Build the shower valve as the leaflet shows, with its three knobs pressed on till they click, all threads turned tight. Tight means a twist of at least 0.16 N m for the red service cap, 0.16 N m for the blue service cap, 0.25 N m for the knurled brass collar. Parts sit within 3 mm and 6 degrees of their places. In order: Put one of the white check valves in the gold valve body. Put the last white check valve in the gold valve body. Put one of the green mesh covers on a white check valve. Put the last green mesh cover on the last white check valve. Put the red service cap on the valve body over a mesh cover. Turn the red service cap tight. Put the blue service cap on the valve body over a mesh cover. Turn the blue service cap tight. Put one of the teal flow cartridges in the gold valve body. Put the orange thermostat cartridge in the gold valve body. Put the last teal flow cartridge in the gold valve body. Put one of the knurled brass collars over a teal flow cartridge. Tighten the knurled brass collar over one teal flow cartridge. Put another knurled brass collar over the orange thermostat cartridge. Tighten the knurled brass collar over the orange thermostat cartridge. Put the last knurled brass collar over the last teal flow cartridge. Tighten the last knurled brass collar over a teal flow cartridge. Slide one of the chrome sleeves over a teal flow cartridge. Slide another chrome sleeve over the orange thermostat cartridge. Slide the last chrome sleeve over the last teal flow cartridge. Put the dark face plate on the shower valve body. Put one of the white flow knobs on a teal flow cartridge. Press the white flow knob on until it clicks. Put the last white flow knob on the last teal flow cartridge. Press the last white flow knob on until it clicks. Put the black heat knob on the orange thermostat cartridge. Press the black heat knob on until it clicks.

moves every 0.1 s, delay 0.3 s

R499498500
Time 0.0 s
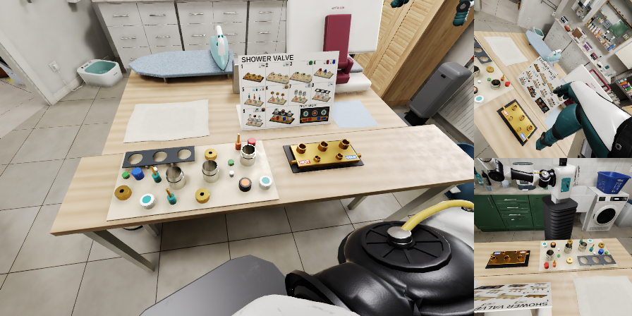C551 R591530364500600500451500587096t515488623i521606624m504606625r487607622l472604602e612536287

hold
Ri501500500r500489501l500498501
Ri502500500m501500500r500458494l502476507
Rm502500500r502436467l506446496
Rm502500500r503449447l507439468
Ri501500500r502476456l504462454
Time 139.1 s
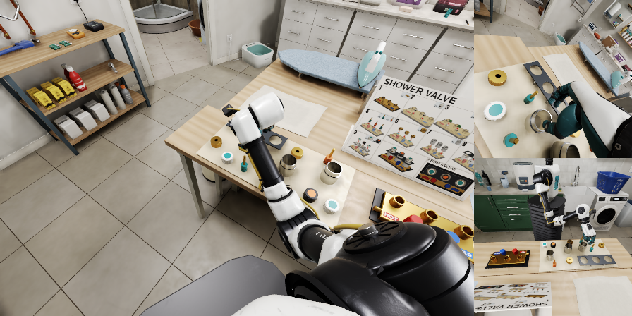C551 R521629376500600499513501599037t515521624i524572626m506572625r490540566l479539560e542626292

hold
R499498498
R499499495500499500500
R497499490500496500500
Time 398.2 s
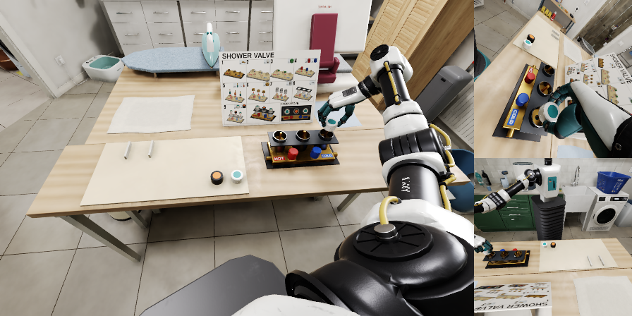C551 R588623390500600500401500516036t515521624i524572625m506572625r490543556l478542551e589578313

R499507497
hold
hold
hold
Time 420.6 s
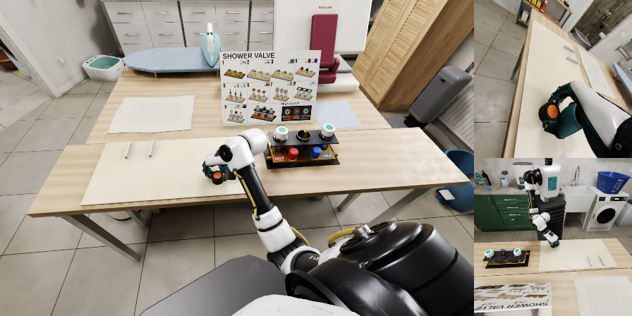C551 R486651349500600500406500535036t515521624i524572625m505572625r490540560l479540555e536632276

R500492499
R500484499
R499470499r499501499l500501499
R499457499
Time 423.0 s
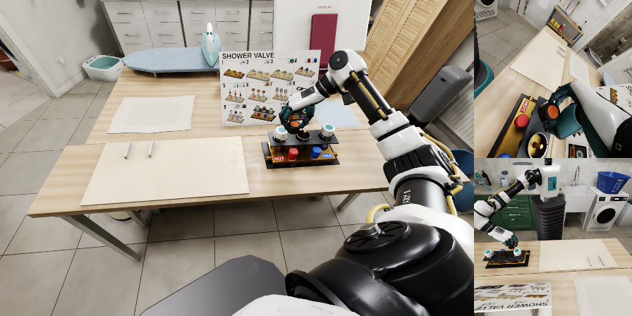C551 R556618383500600501400500501036t514521624i524572625m505572625r490543556l478542551e592584308

R508509502500498499500
hold
Rt504528492
R499498498
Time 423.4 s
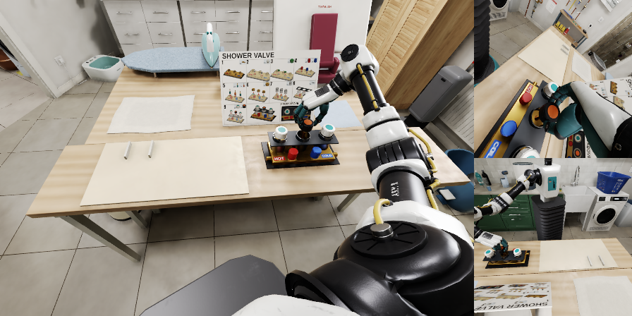C551 R566622387500600500400500496036t514521624i524572625m505572625r490543556l478542551e585585313

hold
R499500498
R498503498
R498507498
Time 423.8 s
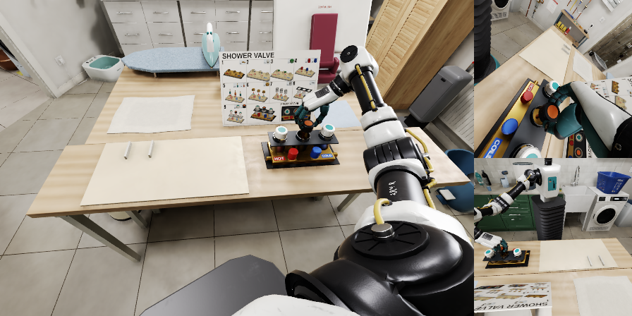C551 R566623388500600500400500495036t515521624i524572625m505572625r490543556l478542551e585585314

R498509498
R499509498
R499508498
R499506498
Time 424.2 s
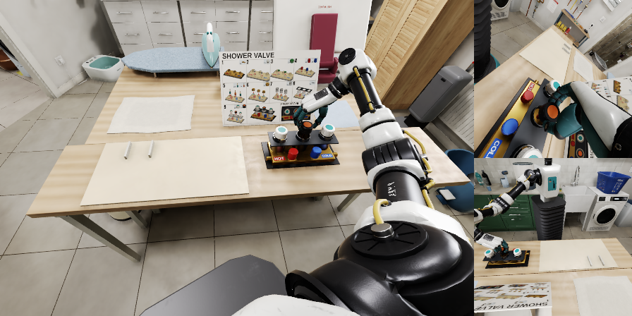C551 R566626388500600500400500495036t515521624i524572625m505572625r490543556l478542551e584586313

hold
hold
R499498498
hold
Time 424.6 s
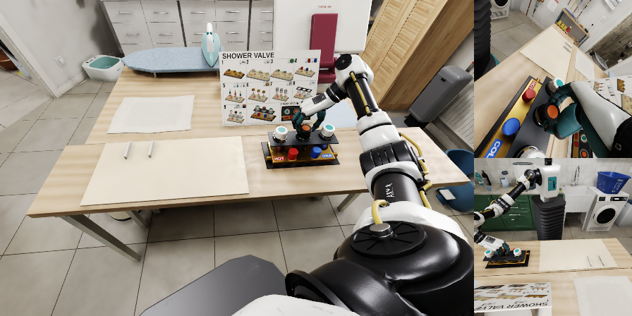C551 R566629388500600500400500495036t515521624i524571625m505571625r490543556l478542551e584587313

hold
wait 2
R499497497
hold
hold
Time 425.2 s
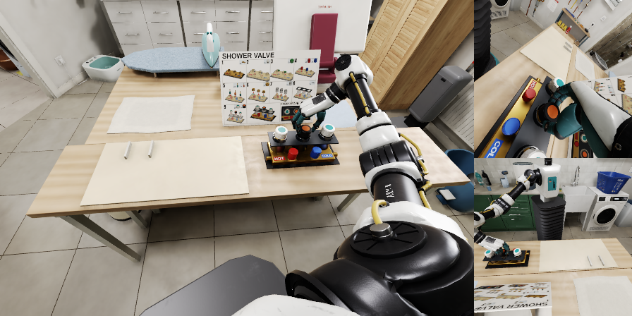C551 R566629388500600500400500495036t515521624i524571625m505571625r490543556l478542551e583587313

R499498498
hold
Rt501526493i498486497m501488496
Rt500512498i499494499m500494499
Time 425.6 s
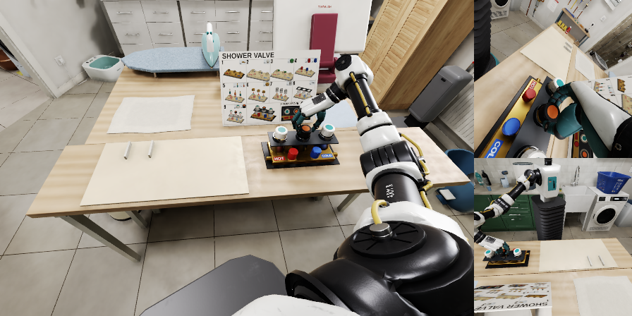C551 R566629387500600500400500495036t515521624i523571625m505571625r490543556l478542551e584587313

Rt500499500i500501500m500501500
Rt501498500i500503500m499502500
Rt501496500i500505500m500505500
Rt501494500i500508500m500508500r500499502l500499501
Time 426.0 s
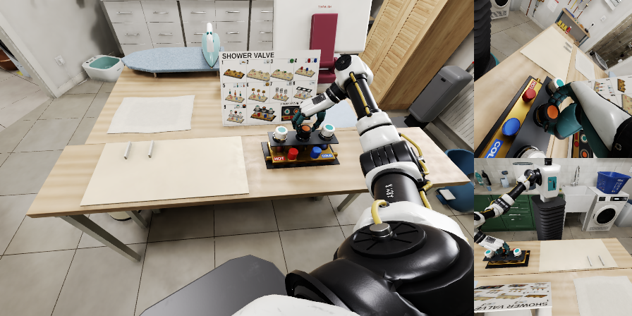C551 R566629387500600500400500495038t514519624i523572625m506572626r490543556l478542551e584587313

Ri500505500m501506500r500498506l501498505
Rt500498500r500498504l500498504
Rr500497504l501498504
Rt500501500r500498504l501499504
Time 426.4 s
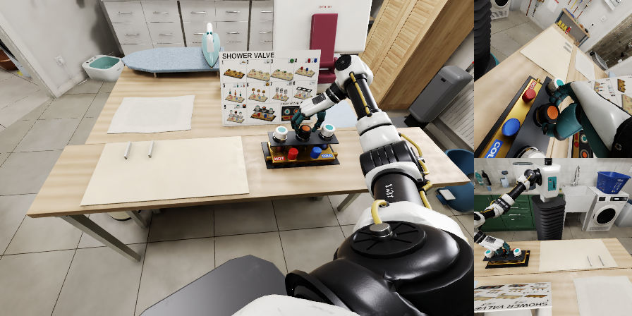C551 R566629387500600500400500495051t515513624i523579625m506579626r490542558l478541552e584587313

Rl501499504
R500493498t500501500l500500503
R501487498t500503500i500498500m500497500r500501502l500500502
R501483499t500512500i500488500m500488500r500501502
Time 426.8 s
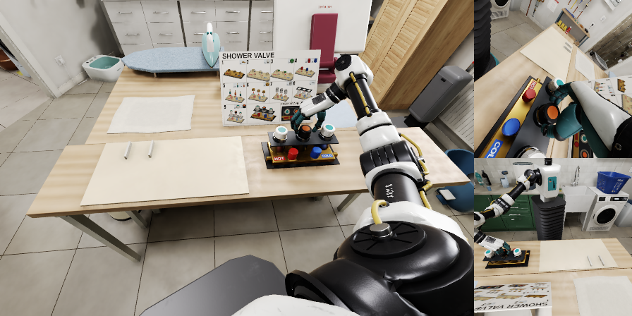C551 R566629387500600500400500495051t515513624i523579625m506580625r490539564l479539558e584587313

R500484498m500488500
R499488498t499511500i500487500m500487500
R499491498t500510500i500494500m500494500
Rt500503500i500495500m500494500
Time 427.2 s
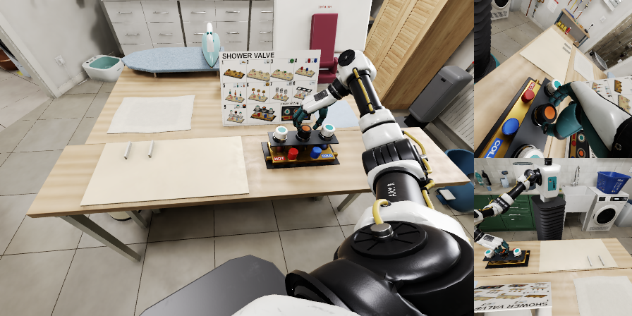C551 R566624388500600500400500495033t515522625i523570626m506570626r490540566l478539560e585585314

R500496498t500504500
Rt500504499i500496499m500497499
R500498498t500501500i500499500m500499500
Rt500501500
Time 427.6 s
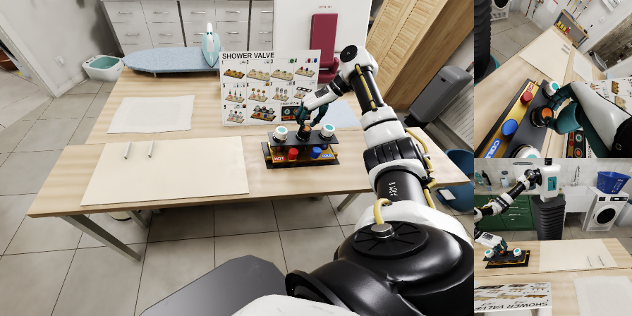C551 R566622388500600500400500495018t515529625i523563626m506562626r490540566l478539560e585585314

R499499498m500501500
R499499498
R499500498
R499501498
R499501498
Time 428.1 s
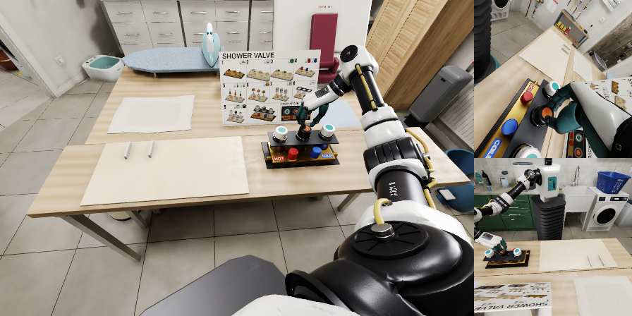C551 R566622387500600500400500495015t515532624i524562626m506562625r490540566l478539560e585585314

R500503498
R500505499
R499509498
R499512498
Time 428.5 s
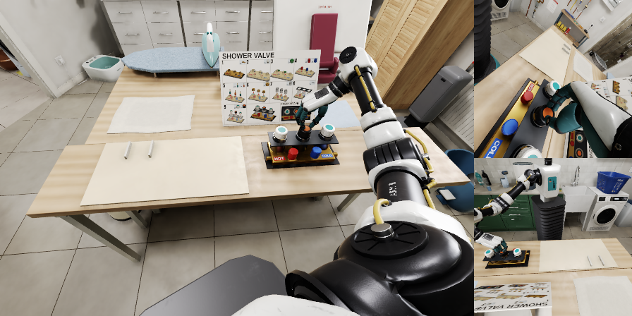C551 R566624387500600500400500495016t515532624i524562626m506562625r490540566l478539560e585585313

R499518499
R500522499
R500523500t500502500
hold
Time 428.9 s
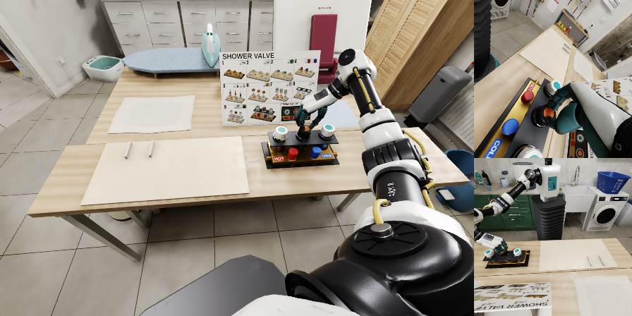C551 R566625389500600501400500495016t515530625i523561625m506562625r490540566l478539560e585586315

Ri501502501m500500501
Rt500503500
hold
R499520500t500499500i501506501m500505501
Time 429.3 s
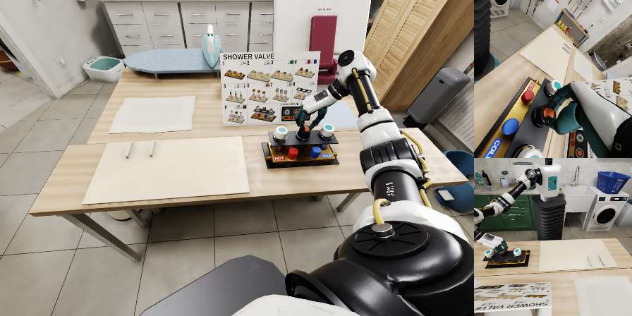C551 R567625390500600502400500495016t515530624i523561625m506562625r490540566l478539560e584586317

R499512499i501507501
R499503498t500498500i501508501m500506501
R499496498t500497500i501508501
R498488497t500488500i501515501m500513501
R497481497t500485500i501521500m500518501
R497474494t500489500i500510500m500510500
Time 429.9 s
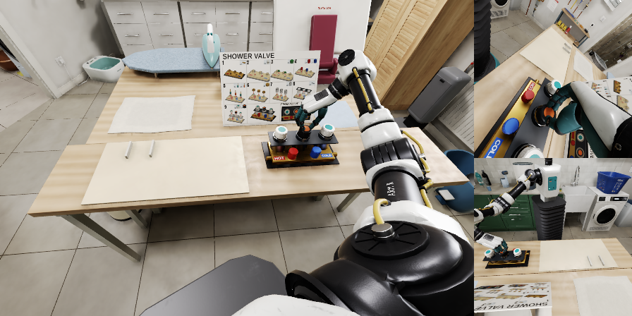C551 R567625388500600501400500495018t515532624i524563625m506565625r490540566l478539560e585585314

R496468489i499501500m500502500
R494466483i499495500
R493473481
R493485482
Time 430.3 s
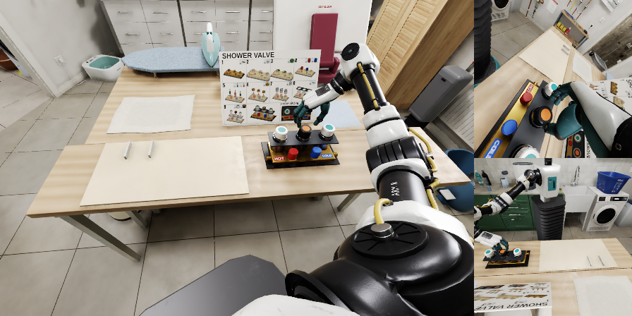C551 R566618386500600500400500495049t515517624i524581625m506580626r490540566l478539560e588582312

R495494489
R498497495
hold
hold
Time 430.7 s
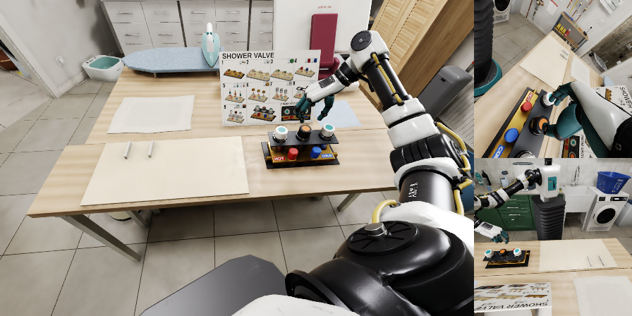C551 R563610380500600500400500495046t515516624i524577625m506578626r490540566l479539560e596576307

hold
hold
hold
hold
